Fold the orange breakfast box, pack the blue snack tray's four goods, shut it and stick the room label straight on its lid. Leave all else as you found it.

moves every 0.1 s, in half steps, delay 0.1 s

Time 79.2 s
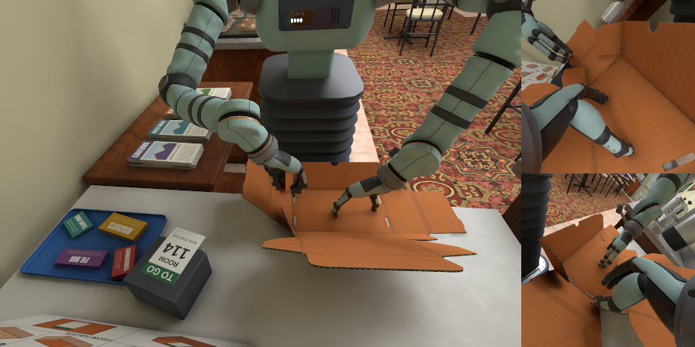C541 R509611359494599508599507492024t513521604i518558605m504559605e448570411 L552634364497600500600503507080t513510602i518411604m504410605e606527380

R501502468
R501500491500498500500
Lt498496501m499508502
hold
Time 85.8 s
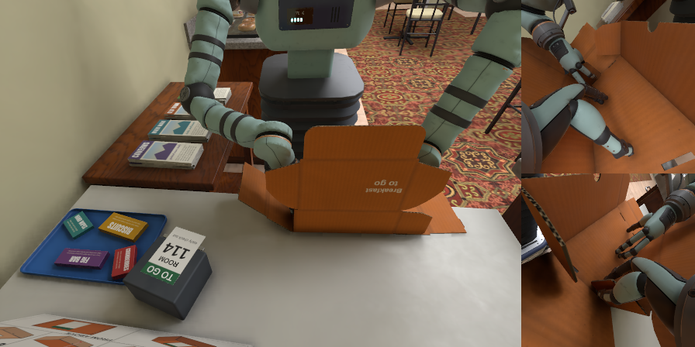C541 R515631362475596488596524485019t512534604i518545604m503586604e454581420 L553634364497600500600503507080t512509603i518411604m503410605e606526380

Rt499514494m503506501 L538458500502490497500t500491501i500512500m500511499
Rt500516493i499492497m504505501 L568466499502478489500t500497500i500504500m500505500
Rt500517493 L590480498503470483500t500501500m500501500
Rm505504502 L599484495505468484500t500487500i500508501m500505500
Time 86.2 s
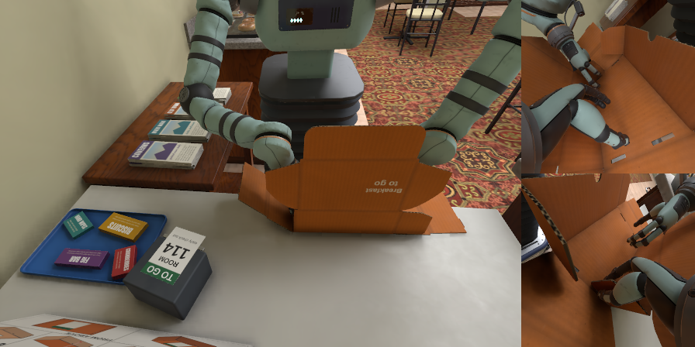C541 R515631362475596488596524486019t512535604i518545604m503587604e454581420 L564627364503600501598497519062t513497605i517422605m504423605e618518383

L595488490505468489500t500499500i500503500m500501500
L585494486502466492500t500492500i500505500m500503500
R498516503504498512500 L579500485503464495500t500506499i500497499m500499500
R500514504505500519500 L579500482502462497500
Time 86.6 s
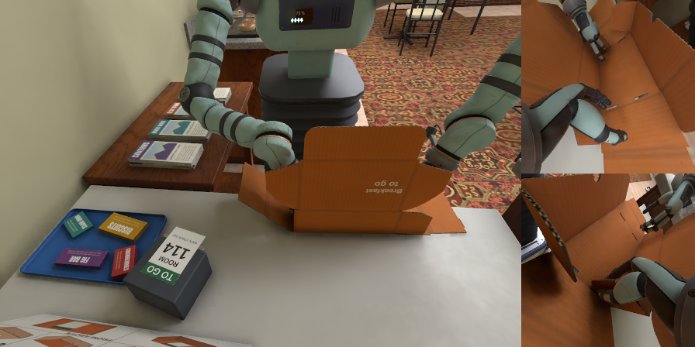C541 R515631362474596488596524486018t512535604i517546604m503586605e454581420 L584625361510599505590489543052t513491605i517427606m504426605e632516390

R500514504505500519500 L569500474502466497500
L557502464502472497500t500502500
L534502448501482498500
R494516506505500508500 L508498432e427492458
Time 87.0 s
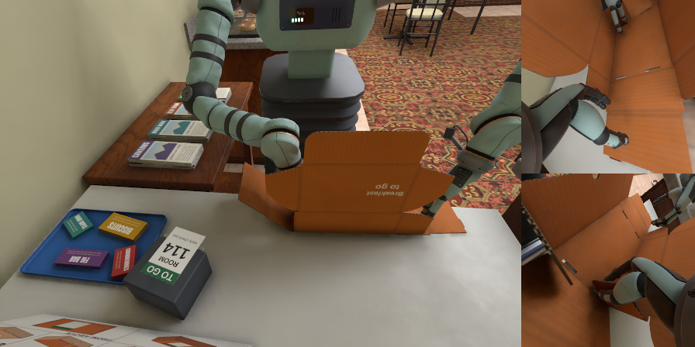C541 R516630362468594488594530485018t512535604i517546604m504585605e455580418 L599626355510599510577486563060t513497604i517424605m504425605e632515390

L474494442499506497500e430498465
L444494473499518497500e445500476
L451494512498522499500e484502492
L481494547498520499500e529496513
